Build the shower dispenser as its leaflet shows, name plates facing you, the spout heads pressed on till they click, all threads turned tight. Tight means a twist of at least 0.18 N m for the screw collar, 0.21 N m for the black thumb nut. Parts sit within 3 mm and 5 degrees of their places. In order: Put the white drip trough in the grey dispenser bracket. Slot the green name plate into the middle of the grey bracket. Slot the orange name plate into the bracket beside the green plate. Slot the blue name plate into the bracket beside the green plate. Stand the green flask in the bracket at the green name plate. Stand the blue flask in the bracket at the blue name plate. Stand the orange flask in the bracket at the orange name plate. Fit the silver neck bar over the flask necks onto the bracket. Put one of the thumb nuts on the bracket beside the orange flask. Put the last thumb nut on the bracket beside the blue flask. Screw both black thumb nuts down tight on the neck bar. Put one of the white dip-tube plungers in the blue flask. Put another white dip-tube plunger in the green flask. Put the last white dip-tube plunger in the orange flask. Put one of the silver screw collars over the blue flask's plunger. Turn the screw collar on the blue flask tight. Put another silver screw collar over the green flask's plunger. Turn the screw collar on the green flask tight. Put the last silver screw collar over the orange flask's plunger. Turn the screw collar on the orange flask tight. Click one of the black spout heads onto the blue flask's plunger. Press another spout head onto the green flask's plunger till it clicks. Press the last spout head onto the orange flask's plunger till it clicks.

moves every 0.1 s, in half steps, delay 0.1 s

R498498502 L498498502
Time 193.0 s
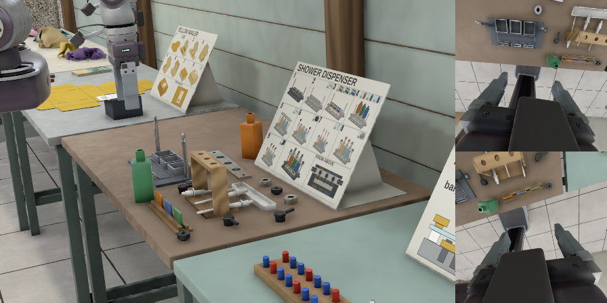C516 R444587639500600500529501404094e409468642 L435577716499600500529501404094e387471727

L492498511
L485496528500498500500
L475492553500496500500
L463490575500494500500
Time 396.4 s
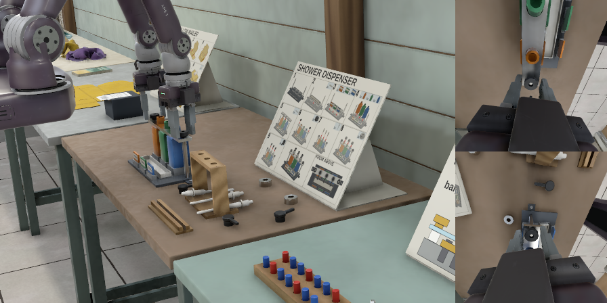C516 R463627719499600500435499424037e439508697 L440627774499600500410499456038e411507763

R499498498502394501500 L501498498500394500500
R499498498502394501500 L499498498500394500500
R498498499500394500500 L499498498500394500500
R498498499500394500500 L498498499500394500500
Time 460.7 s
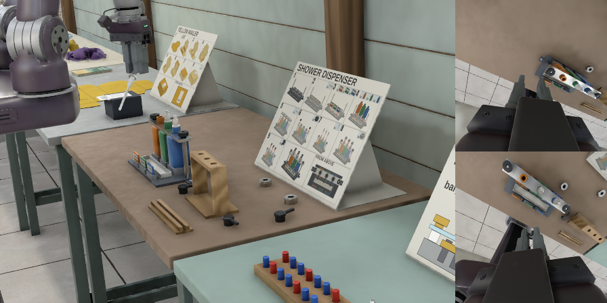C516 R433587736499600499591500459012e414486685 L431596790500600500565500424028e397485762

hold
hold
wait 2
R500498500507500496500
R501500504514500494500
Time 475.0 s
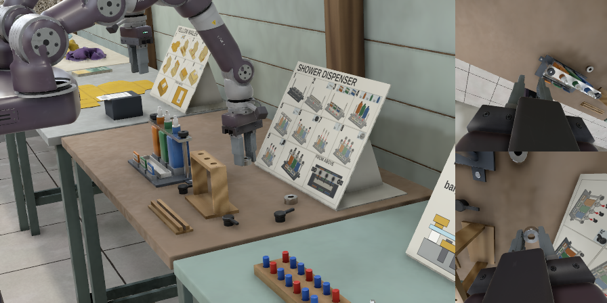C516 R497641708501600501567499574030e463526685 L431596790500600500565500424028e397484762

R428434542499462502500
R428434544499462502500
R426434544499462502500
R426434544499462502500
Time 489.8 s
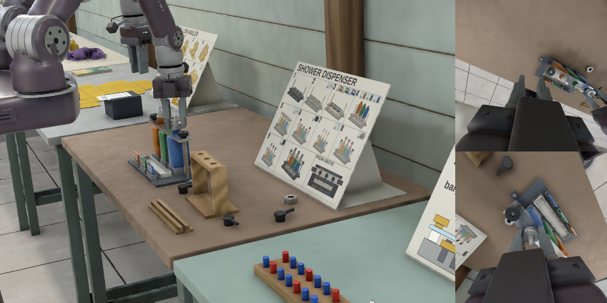C516 R457625731499600500405499530035e437508700 L431596790500600500565500424028e397485762

hold
hold
R499498498500492500500
R499498498500454500500
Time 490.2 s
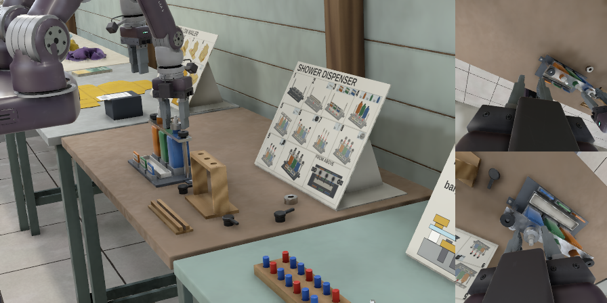C516 R457625731499600500408499538042e437508700 L431596791500600500565500424028e397485762

R501498498500412500500
R501498498500390500500
R499498498502386501500
R499498498502388501500
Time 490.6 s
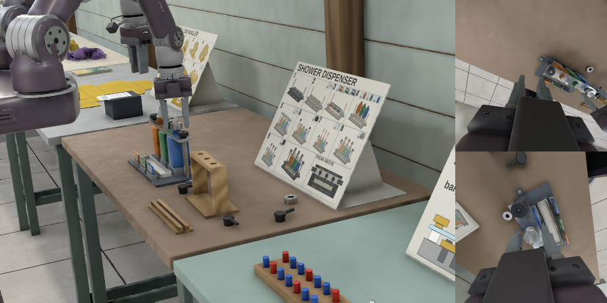C516 R457625731499600500406499467042e437508700 L431596791500600500565500424028e397485762

R499498498500388500500
R501498498500388500500
R499498498502388501500
R499498498502388501500
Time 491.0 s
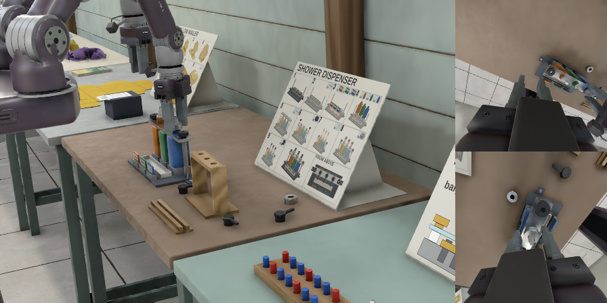C516 R457625731499600500461500408042e437508700 L431596791500600500565500424028e397485762

R499498496500388500500
R499498496500386500500
R499498498500388500500
R501498498500388500500
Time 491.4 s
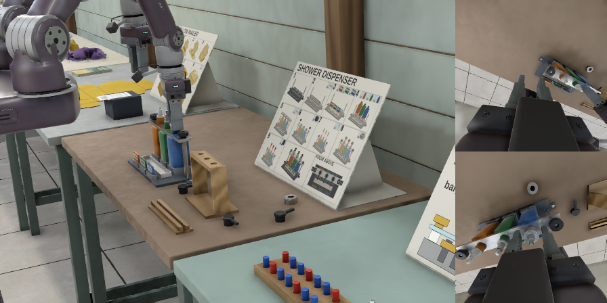C516 R457625731499600500542500409042e437508700 L431596790500600500565500424028e397485762

R499498498500388500500
R499500498500388500500
R499500498502388501500
R499498498502388501500
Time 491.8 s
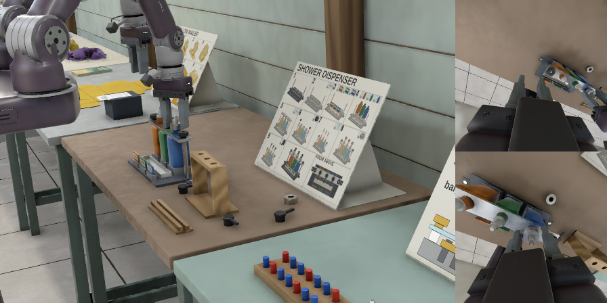C516 R457625731499600500595501470042e437508700 L431596791500600500565500424028e397485762

R499498498501388498500
R499498498501388498500
R499498498500386500500e505496505 Le500500500
R501498498500388500500
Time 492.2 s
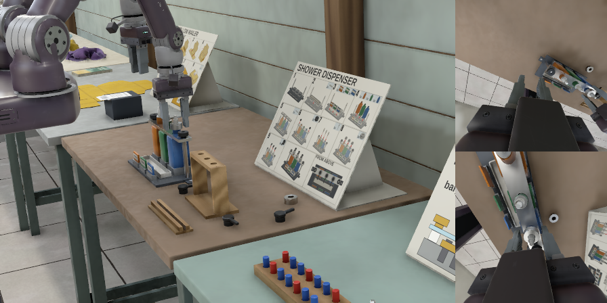C516 R457625731499600500586501551042e437508700 L431596790500600500565500424028e397485762

R501500498500388500500
R499498498502386501500
R499498498502388499500
R499498496502388499500
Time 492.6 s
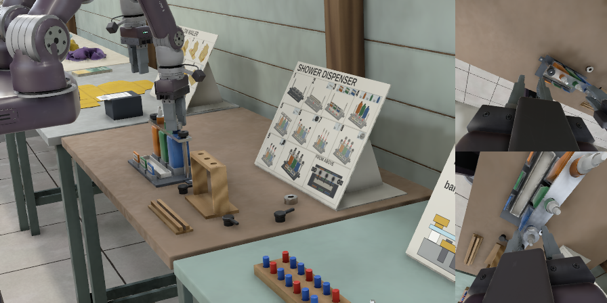C516 R457625731499600500520500598042e438508700 L431596791500600500565500424028e397485762

R499498498500386500500
R499498498500388500500
R499498498500396500500
R499498498500434500500
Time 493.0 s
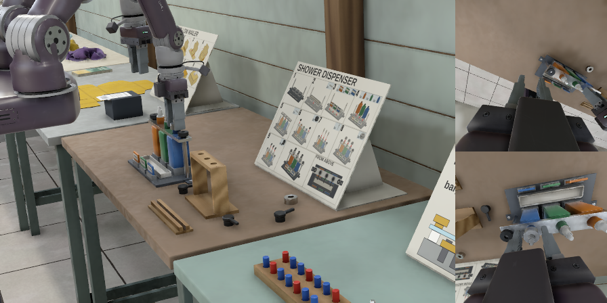C516 R457625731499600500443500582042e437508700 L431596791500600500565500424028e397485762

hold
hold
R501498498502500501460
R501498498502500501460
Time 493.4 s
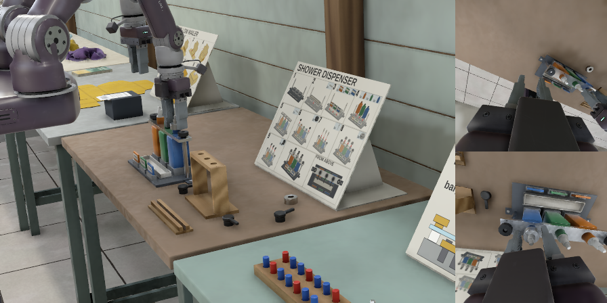C516 R457625731499600500434499575042e437508700 L431596790500600500565500424028e397485762

R499498498501500498460
R499498496501502498490
R499498496500502500490
R499498496500500500490
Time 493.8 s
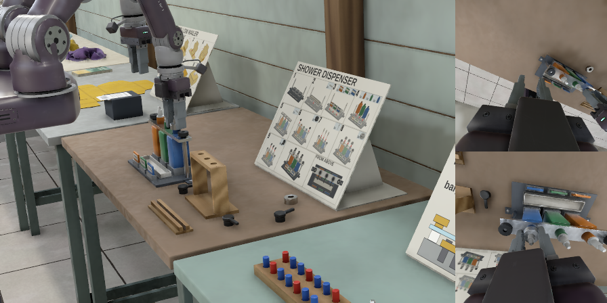C516 R457625731499600500434500575031e437508700 L431596791500600500565500424028e397485762

hold
hold
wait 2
R499500498500546500500
R499500498499592502500
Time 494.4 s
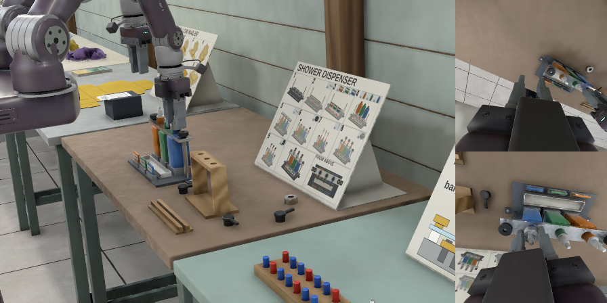C516 R457625731500600500444500583031e437508700 L431596791500600500565500424028e397485762

R499500498499612502500
R499500498500614500500
R499500498500612500500
R499500498500612500500
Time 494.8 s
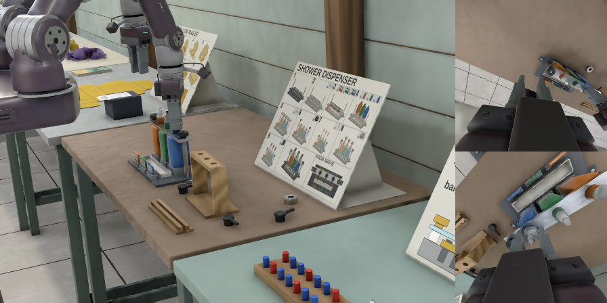C516 R457625731499600500514500599030e437508700 L431596790500600500565500424028e397485762

R499500498500612500500
R499500498500612500500
R499500498499612502500
R499500498499614502500
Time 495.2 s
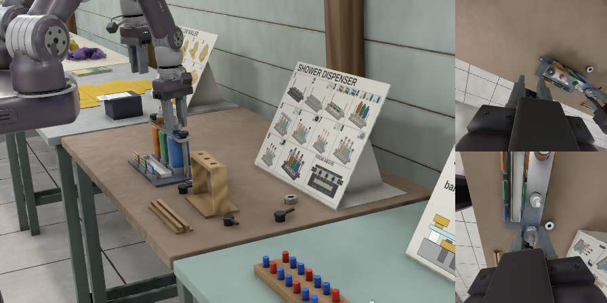C516 R457625731499600500588500548030e437508700 L431596790500600500565500424028e397485762

R499500498500614500500
R499500498500612500500
R499500498500612500500
R499500498500612500500
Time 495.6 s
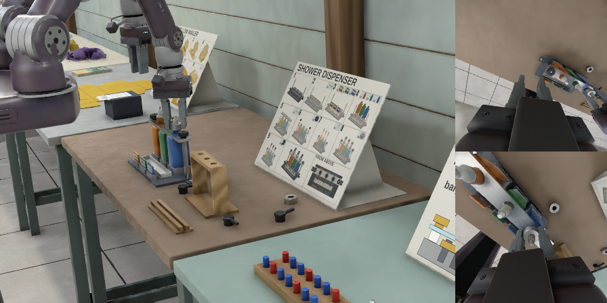C516 R457625731500600500595500467030e437508700 L431596790500600500565500424028e397485762

R499500498499614502500
R501500498499614502500
R501500498500612500500
R501500498501612498500
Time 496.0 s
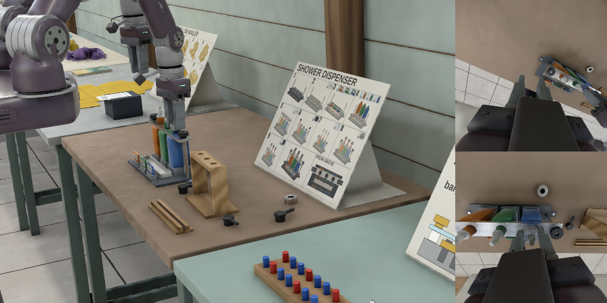C516 R457625731499600500539500408030e437508700 L431596790500600500565500424028e397485762

R501500498500612500500
R501500498500612500500
R501500498500614500500
R501500496500614500500
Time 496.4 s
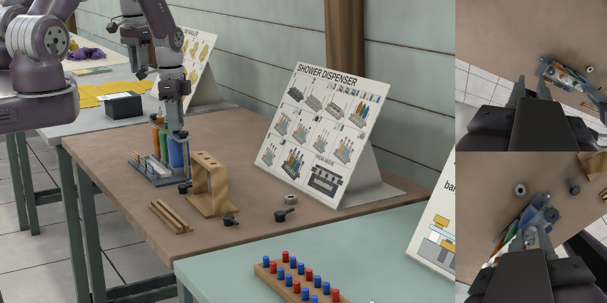C516 R457625731499600500457500409030e437508700 L431596790500600500565500424028e397485762

R501500496500612500500
R499500496500612500500
R499500496500612500500
R499500496498612499500
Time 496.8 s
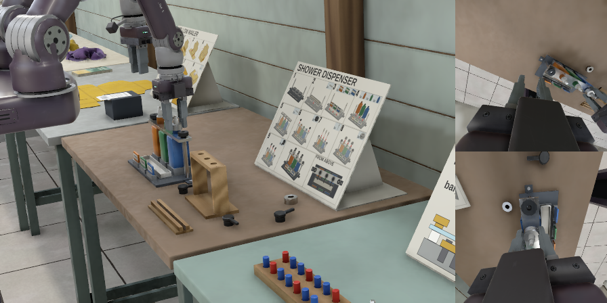C516 R457625731499600500404499471030e437508700 L431596791500600500565500424028e397485762

R499500496498612499500e504498507 Le500502500
R499500496500604500511
R499498496500566500500
R499498498500524500500
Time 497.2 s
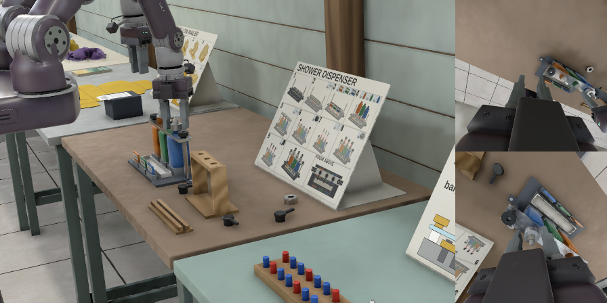C516 R457625731499600500408499539041e438508700 L431596791500600500565500424028e397485762

hold
R499500498500492500500
R499500498500454500500
R499498498500416500500
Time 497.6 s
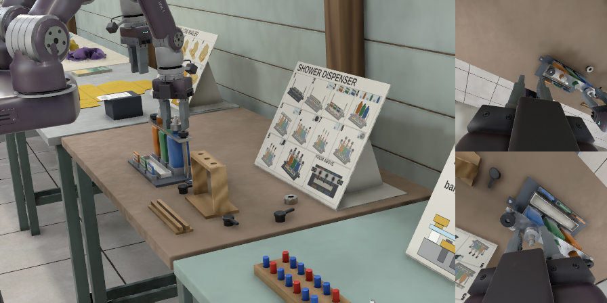C516 R457626731499600500406499535041e438508700 L431596791500600500565500424028e397485762

R499498498500396500500
R499498498502394501500
R501498498502394501500
R501498498500394500500
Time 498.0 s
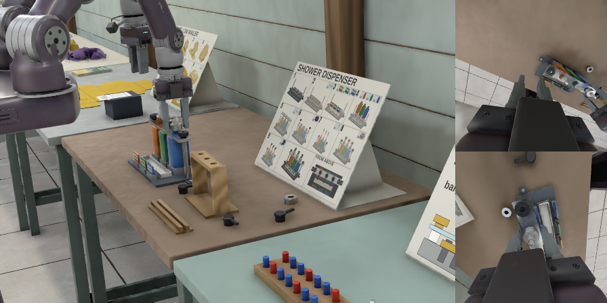C516 R457626731499600500412499452041e438508700 L431596790500600500565500424028e397485762

R499498498500394500500
R499498498502392501500
R499498498502394501500
R499498498500394500500
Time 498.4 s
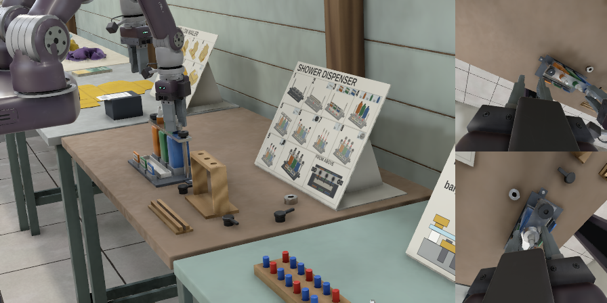C516 R457625731499600500471500404041e438508700 L431596791500600500565500424028e397485762

R499498498501394498500
R501498498500394500500
R499498498500394500500
R499498498500394500500
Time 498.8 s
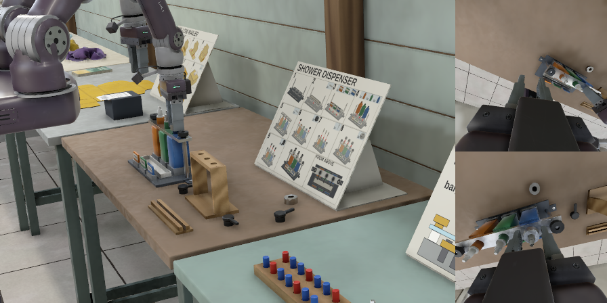C516 R457625731499600500548500412041e437508700 L431596791500600500565500424028e397485762

R499498498500394500500
R499500498500402500500
R499500498500438500500
R499498498500478500500
